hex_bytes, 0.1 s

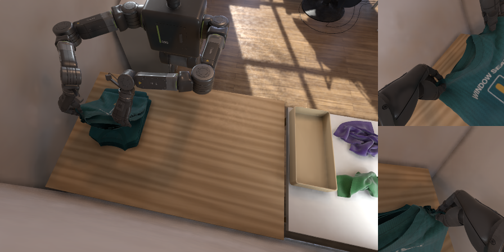R -552 838 445, 8 100 5, -84 9 -54, 0, tips 15 40 125, 21 53 126, 1 51 126, -13 47 121, -28 49 109. L -320 841 408, 0 100 0, 49 0 87, 0, tips 21 -51 121, 22 -66 127, 4 -44 125, -12 -56 122, -32 -65 113. Base. Camera 1070, -1 92 40, 100 1 0

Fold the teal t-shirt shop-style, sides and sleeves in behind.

7D17B77807DE8067B7FFF80080080080080080080080080080080080080080080081184C77F8197FF80BFFF800800800800800800800800800800800800800800800800800800
